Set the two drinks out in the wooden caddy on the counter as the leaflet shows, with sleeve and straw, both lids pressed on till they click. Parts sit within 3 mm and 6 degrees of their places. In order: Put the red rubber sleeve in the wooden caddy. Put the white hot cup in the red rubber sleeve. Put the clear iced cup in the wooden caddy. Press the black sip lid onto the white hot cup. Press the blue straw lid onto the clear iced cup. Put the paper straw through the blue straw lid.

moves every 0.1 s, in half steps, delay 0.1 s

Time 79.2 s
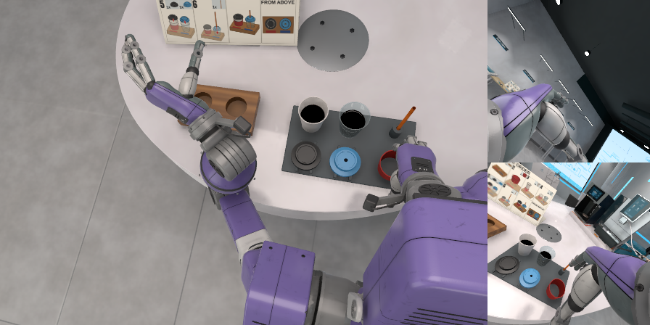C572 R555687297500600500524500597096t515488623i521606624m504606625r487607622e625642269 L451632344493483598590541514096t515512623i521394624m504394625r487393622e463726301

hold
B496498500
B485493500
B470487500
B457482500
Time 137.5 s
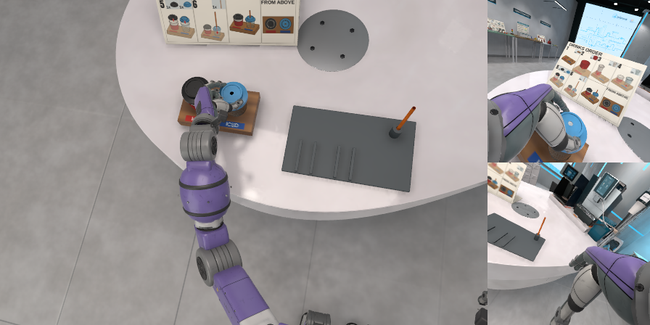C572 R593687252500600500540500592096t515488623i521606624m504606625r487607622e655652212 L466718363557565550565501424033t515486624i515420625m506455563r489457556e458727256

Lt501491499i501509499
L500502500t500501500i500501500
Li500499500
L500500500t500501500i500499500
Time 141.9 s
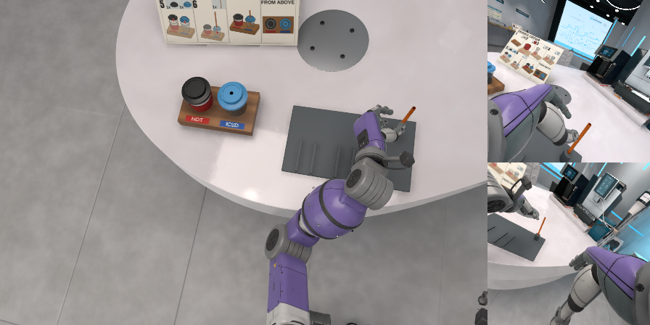C572 R593687252500600500540500592096t515488623i521606624m504606625r487607622e655652212 L563703333571556542551500414014t515474625i515433625m506456575r490460566e500734265

L525512516
L534516521e507492507
L538518523e500486512
L534518521e501488510
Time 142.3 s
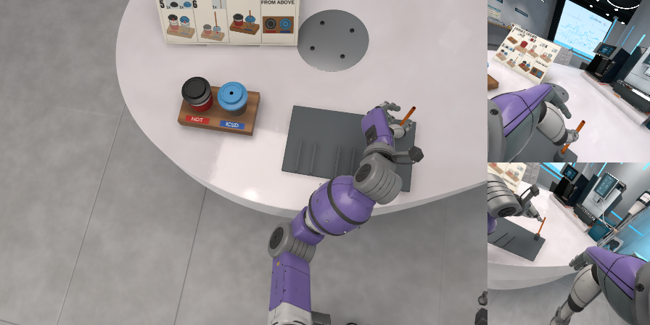C572 R593687252500600500540500592096t515488623i521606624m504606625r487607622e655652212 L569706337571556542551500414014t515474625i515433625m506456575r490460566e502732266

L527514516e505490505
L520510511e501492504
hold
hold
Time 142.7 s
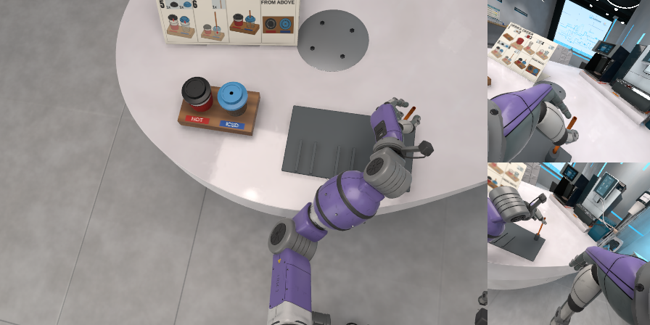C572 R593687252500600500540500592096t515488623i521606624m504606625r487607622e655652212 L573708340571556542551500414014t515474625i515433625m506456575r490460566e503731267

hold
hold
L500502500t500495499i500502500
Lt500493499i500504500
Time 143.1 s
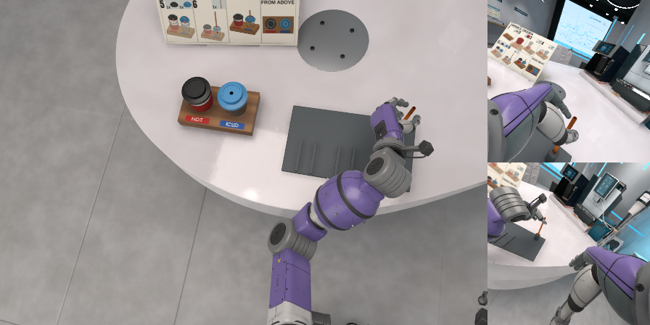C572 R593687252500600500540500592096t515488623i521606624m504606625r487607622e655652212 L573708340571556542551500414013t515473625i516433625m506456575r490460566e503731267

Lt500494500
L500498500t500496500i500504500
Lt500497500i500504500
Lt500496500i500504500
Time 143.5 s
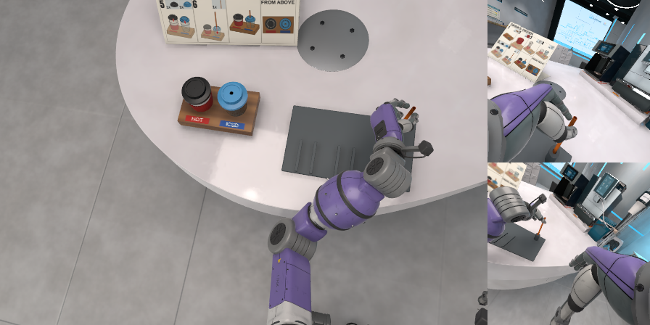C572 R593687252500600500540500592096t515488623i521606624m504606625r487607622e655652212 L573708340571556542551500414004t515467624i516438625m506456575r490460566e503731267

Lt500496500i500504500
Lt500496500i501504500
Lt500496500i501505500
Lt500499500i500501500
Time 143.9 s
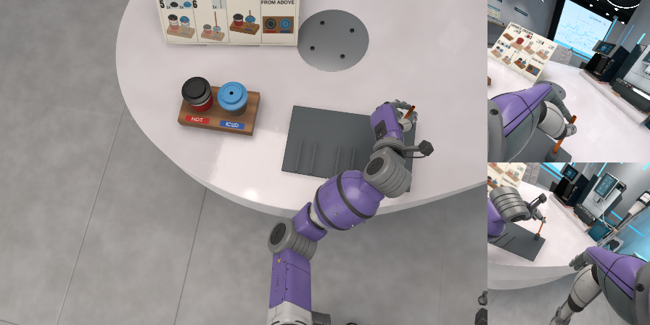C572 R593687252500600500540500592096t515488623i521606624m504606625r487607622e655652212 L573708340571556542551500414000t515463625i516442626m506456575r490460566e503731267

Lt500495498i500505498m500500498r500500499
Lt501493497i501507497m500500497r500500497
Lm500500497
Lt501492498i501507498m500500497r500500497
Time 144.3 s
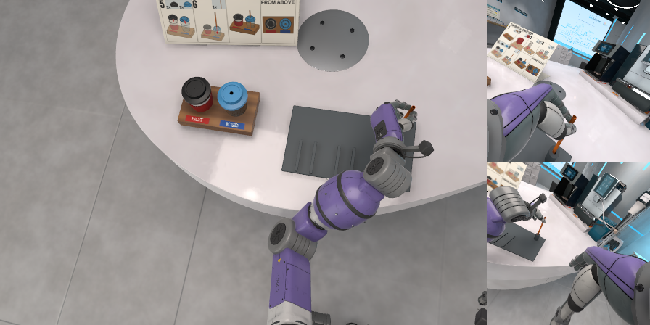C572 R593687252500600500540500592096t515488623i521606624m504606625r487607622e655652212 L573708340571556542551500414000t515462624i516443625m506456572r490460564e503731267

Lm500500497r500500497
Lm500500497r500500497
L500498500
L500484500m500500497r500499497
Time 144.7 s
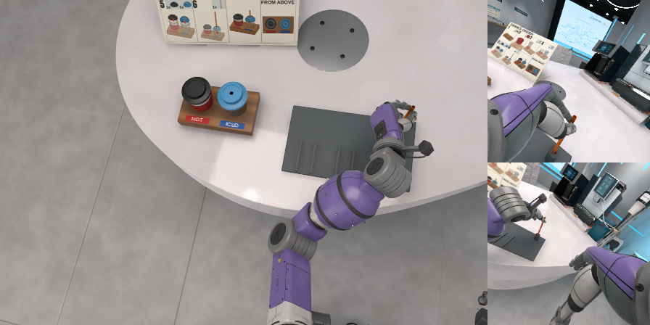C572 R593687252500600500540500592096t515488623i521606624m504606625r487607622e655652212 L573708340571556542551500414000t515462624i516443625m506456569r490460561e503730267

L500466500
L500442500e507464521
L496424501m500500497r500499499e503446530
L479414505e495442531
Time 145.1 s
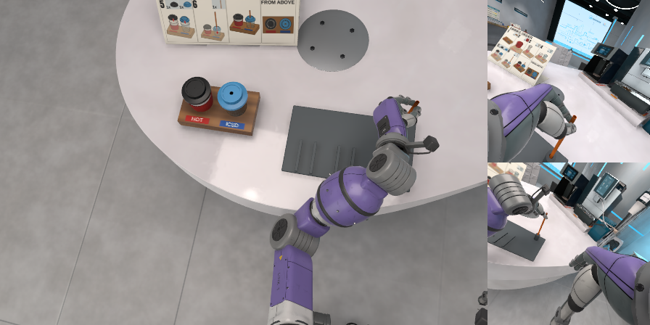C572 R593687252500600500540500592096t515488623i521606624m504606625r487607622e655652212 L573700340571556542551500414000t515462624i516443625m507456567r490459558e504727270

L457422509500498500500e486452524
L425446515500496500500e464472514
L402468521500496500500e442490503
L386480523500496500500e433496498
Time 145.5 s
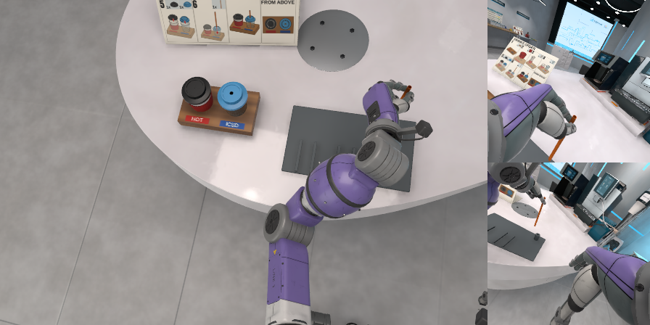C572 R593687251500600500540500592096t515488623i521606624m504606625r487607622e655652212 L562686342570556544553500415000t515462624i516443625m507456564r490458558e501717275

L384482524500496500500e430498494
L386484523500494500500e432496492
L388484523500494500500
L386484523500494500500
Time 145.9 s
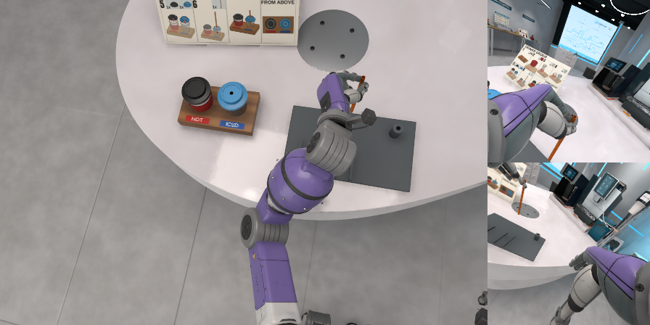C572 R593687252500600500540500592096t515488623i521606624m504606625r487607622e655652212 L538682347569556546556500417000t515462624i516443625m507456564r490458558e487716274

L388486523500494500500
L388484523500494500500
L386484523500494500500
L388484523500494500500e447482484
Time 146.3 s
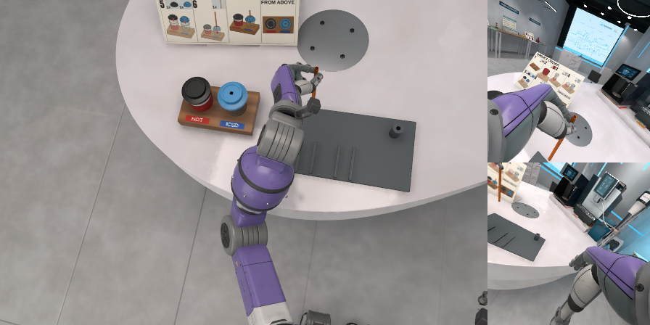C572 R593687252500600500540500592096t515488623i521606624m504606625r487607622e655652212 L511678353567556549559500420000t515462624i516443625m507456564r490458558e472713271

L390484523502494500500
L386482521502494500500
L386484523500494500500
L386484523500494500500
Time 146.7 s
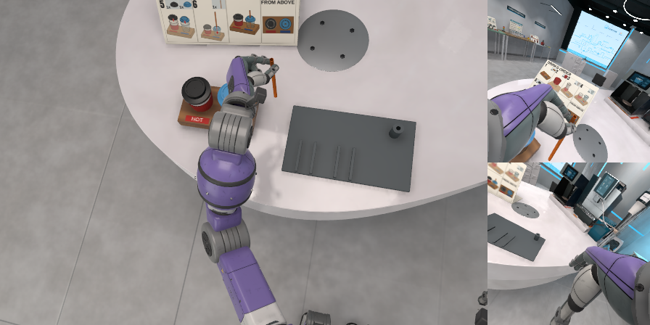C572 R593687252500600500540500592096t515488623i521606624m504606625r487607622e655652212 L488675358565555552562500422000t515462624i516443625m507456564r490458558e463709268

L392488522500494502500
L404494519
L423506516500496500500
L455520509
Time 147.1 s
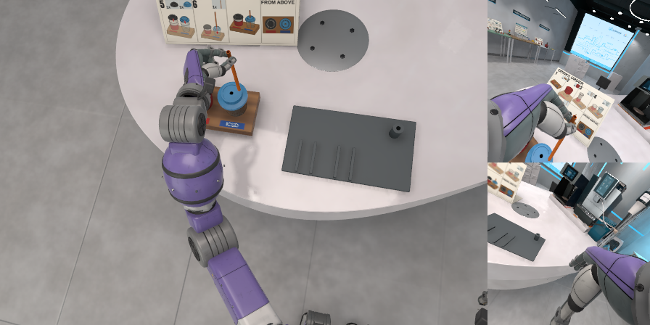C572 R593687251500600500540500592096t515488623i521606624m504606625r487607622e655652212 L468674362563556553564500423000t515462624i516443625m507456564r490458558e458703267

L481528505
L496522501
hold
hold
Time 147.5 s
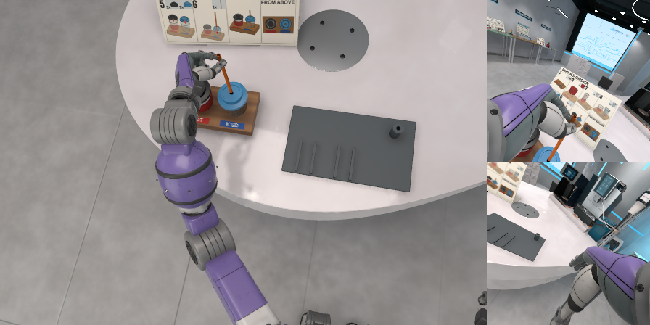C572 R593687252500600500540500592096t515488623i521606624m504606625r487607622e655652212 L465678363563556554565500424000t515462624i516443625m507456564r490458558e457706265

hold
hold
hold
hold
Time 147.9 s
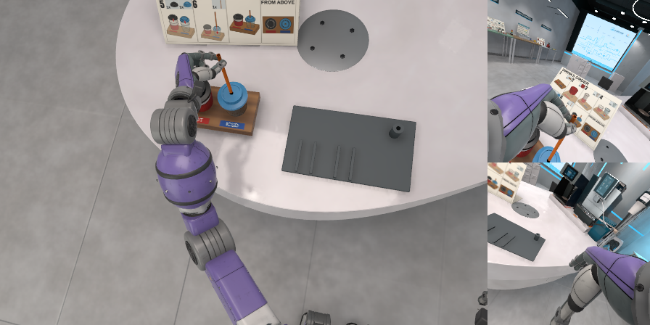C572 R593687252500600500540500592096t515488623i521606624m504606625r487607622e655652212 L465678363563556554565500424000t515462624i516443625m507456564r490458558e457706265

hold
hold
hold
hold
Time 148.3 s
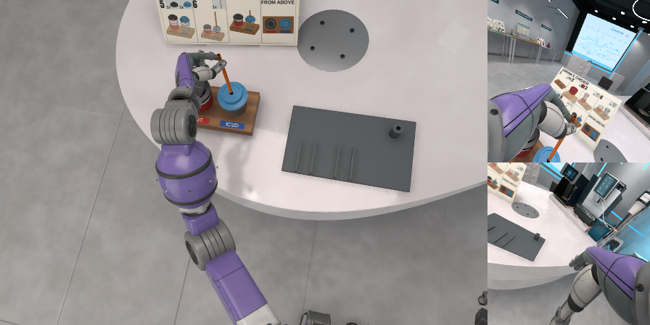C572 R593687252500600500540500592096t515488623i521606624m504606625r487607622e655652212 L465678363563556554565500424000t515462624i516443625m507456564r490458558e457706265

hold
hold
L500504502
L500506502
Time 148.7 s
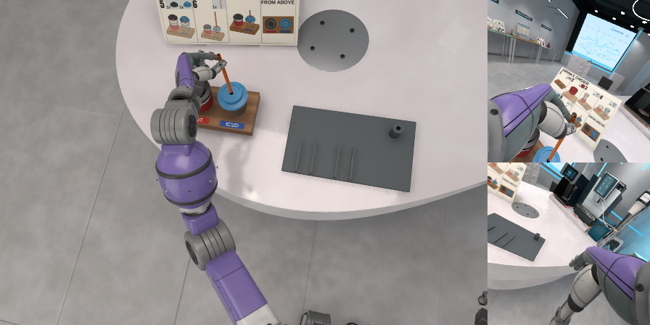C572 R593687252500600500540500592096t515488623i521606624m504606625r487607622e655652212 L465678363563556554565500424000t515462624i516443625m507456564r490458558e457706265

L500508500
L500506500
L500506500
L500506500
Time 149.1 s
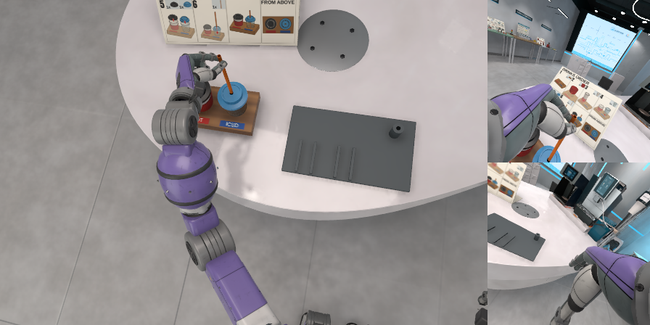C572 R593687252500600500540500592096t515488623i521606624m504606625r487607622e655652212 L465679363563556554565500424000t515462624i516443625m507456564r490458558e457707265

L500506500
L500506500
hold
hold
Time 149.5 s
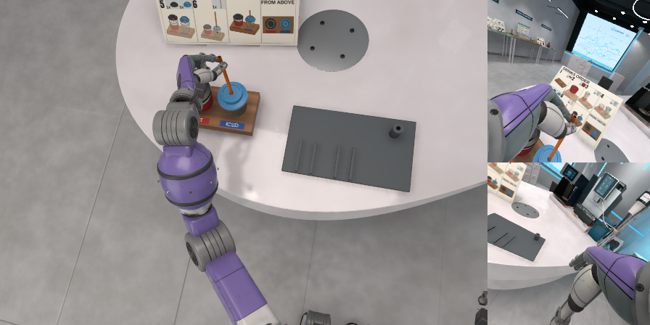C572 R593687252500600500540500592096t515488623i521606624m504606625r487607622e655652212 L465680363563556554565500424000t515462624i516443625m507456564r490458558e457707264

hold
hold
hold
hold
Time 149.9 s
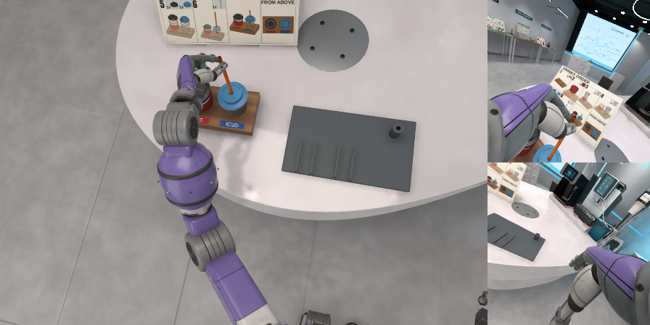C572 R593687252500600500540500592096t515488623i521606624m504606625r487607622e655652212 L465680363563556554565500424000t515462624i516443625m507456564r490458558e457707264

hold
L500508500
L500518498
L500532498502500500500
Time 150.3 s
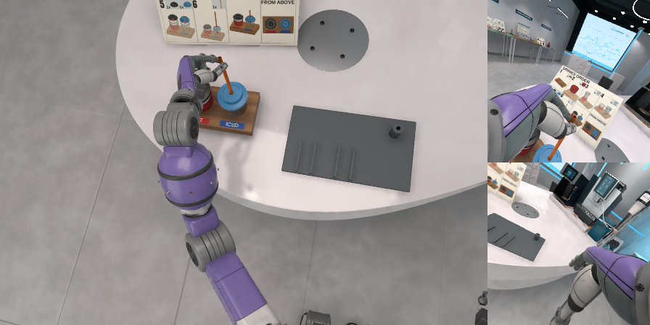C572 R593687252500600500540500592096t515488623i521606624m504606625r487607622e655652212 L465682363563556554565500424000t515462624i516443625m507456564r490458558e456709264

L500544498
L500554498502500502500
L502560498
L500564500
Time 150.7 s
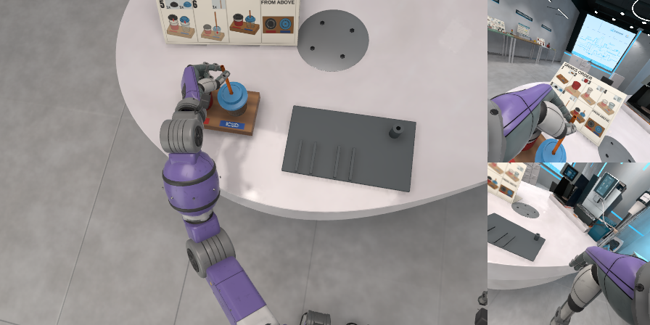C572 R593687252500600500540500592096t515488623i521606624m504606625r487607622e655652212 L465691362563555555565502424000t515462624i516443625m507456564r490458558e456714261

L500562500e492532477
L500552500
L500542500
L500528500
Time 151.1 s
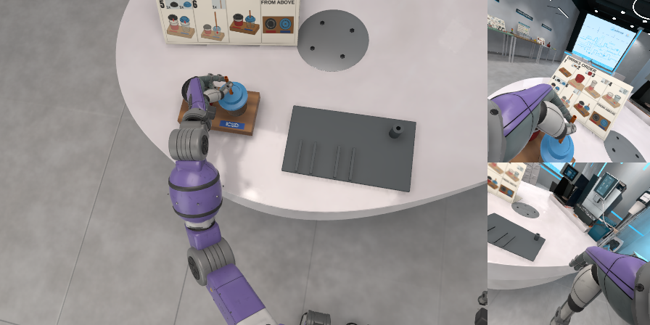C572 R593687252500600500540500592096t515488623i521606624m504606625r487607622e655652212 L465703362562555555565502424000t515462624i516443625m507456564r490458558e454721256

L500518500
L500510500
L500508500
hold
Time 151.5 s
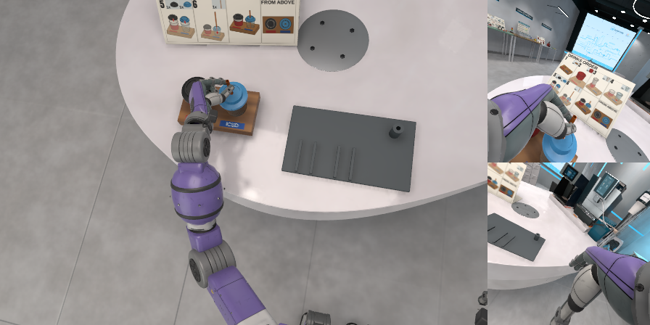C572 R593687252500600500540500592096t515488623i521606624m504606625r487607622e655652212 L465707362563555555565502424000t515462624i516443625m507456564r490458558e455724255

hold
L500502500t501495498i501506498
Lt500498499i500502499
Lt500501500i500499500
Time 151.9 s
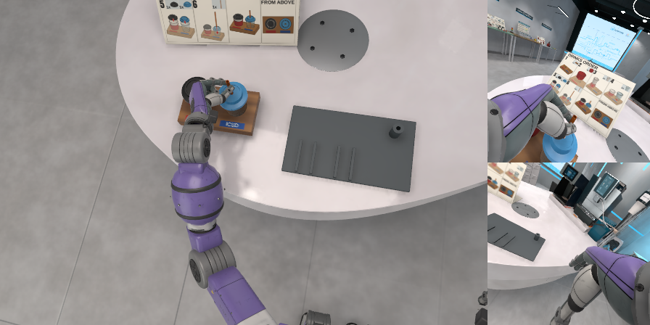C572 R593687252500600500540500592096t515488623i521606624m504606625r487607622e655652212 L465707362563555555565502424000t516462624i516443625m507456564r490458558e455724255

Lt500501500i500498500
Lt500502500i500498500
Lt500502500i500498500
Lt500506500i499495500m500500502r500500501
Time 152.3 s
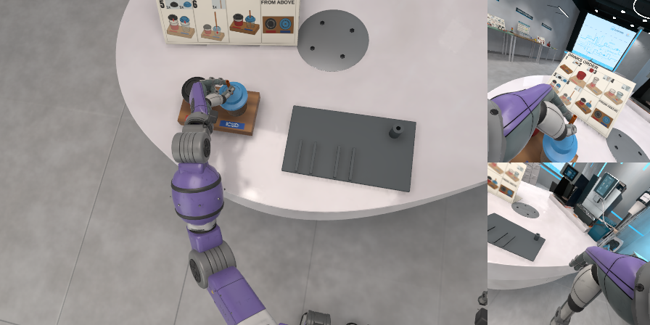C572 R593687252500600500540500592096t515488623i521606624m504606625r487607622e655652212 L465707362563555555565502424001t515464624i516440625m507456564r490458558e455724255

Lt500509500i499492500r500501504
Lm500501507r500501505
Lr500501505
Li500499500m500499504r500501504
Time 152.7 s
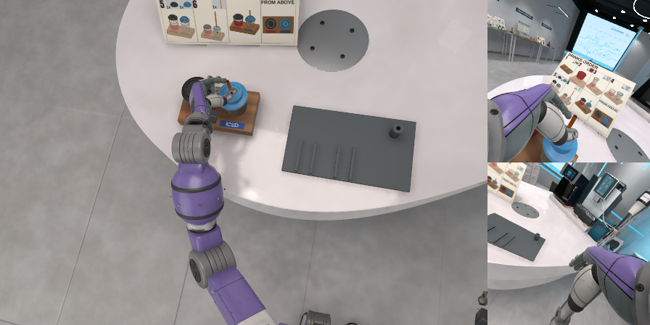C572 R593687252500600500540500592096t515488623i521606624m504606625r487607622e655652212 L465707362563555555565502424012t515472624i515433625m507457569r490459562e455724255

Lm500500502r500501503
L498498498m500500502
L489498492m499500502
L477496481m499500502
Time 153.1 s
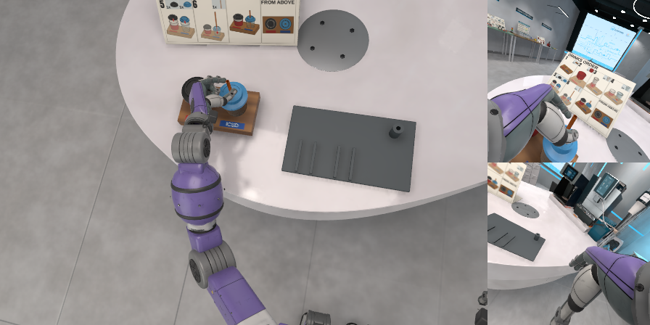C572 R593687252500600500540500592096t515488623i521606624m504606625r487607622e655652212 L464707362563555555565502424014t515473624i515432625m507457573r490460566e454724254

L463494467
L451488457m500500501
L442480448
L439468445
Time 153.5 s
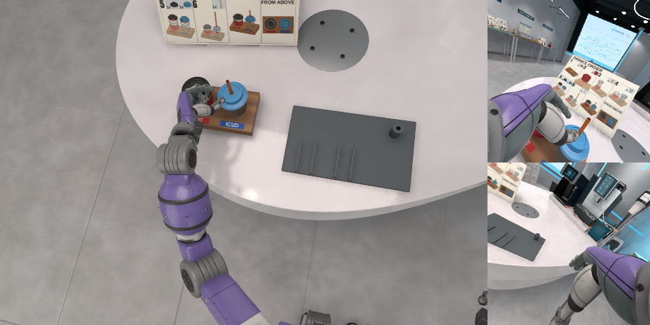C572 R593687252500600500540500592096t515488623i521606624m504606625r487607622e655652212 L455704353562555555565502424014t515473624i515432625m506457574r490460566e448724248

L437460443
L441462446
L453472459
L470480474
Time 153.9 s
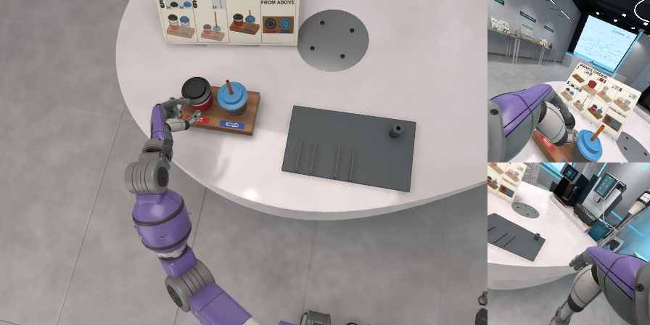C572 R593687251500600500540500592096t515488623i521606624m504606625r487607622e655652212 L443697342562555555565502424014t515473624i515432625m506457574r490460566e441721242

L486490488
hold
hold
hold
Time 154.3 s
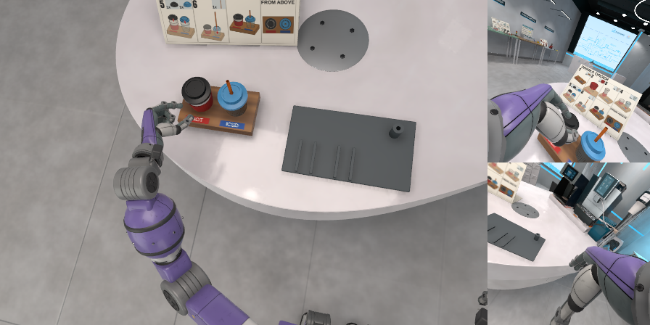C572 R593687252500600500540500592096t515488623i521606624m504606625r487607622e655652212 L441696341563555555565502424014t515473624i515432625m506457574r490460566e440720241

hold
hold
hold
hold
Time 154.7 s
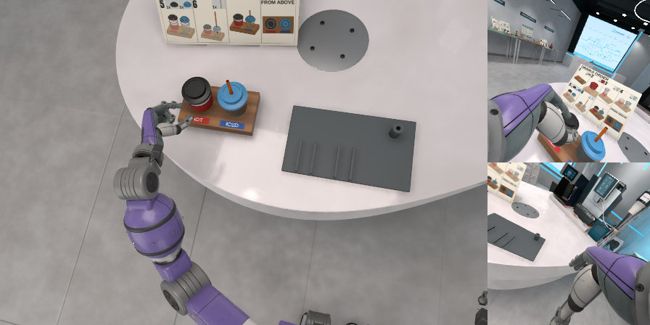C572 R593687252500600500540500592096t515488623i521606624m504606625r487607622e655652212 L441696341563555555565502424014t515473624i515432625m506457574r490460566e440720241

hold
hold
hold
hold
